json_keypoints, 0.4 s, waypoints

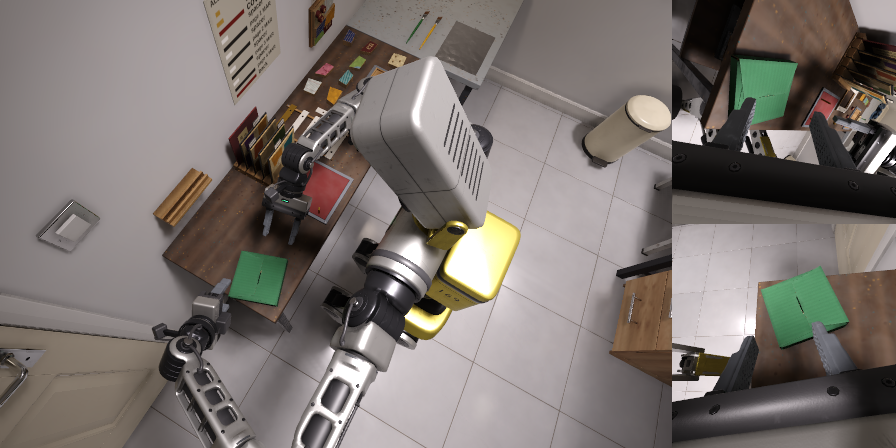R 344 136 149, -16 69 -71, 97 23 0, 60. L 361 334 156, 25 -62 -74, 28 -68 67, 60. Base. Camera 108 340 981, 14 -35 -93, -85 -53 7
{"right": {"points": [362.9, 53.2, 233.6, 305.3, 126.8, 148.5, 383.1, 144.8, 148.8]}, "left": {"points": [329.9, 408.8, 244.4, 371.6, 306.5, 182.8, 349.4, 361.4, 128.7]}, "base": [0.0, 0.0, 0.000]}

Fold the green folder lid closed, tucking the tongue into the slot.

{"done": true}
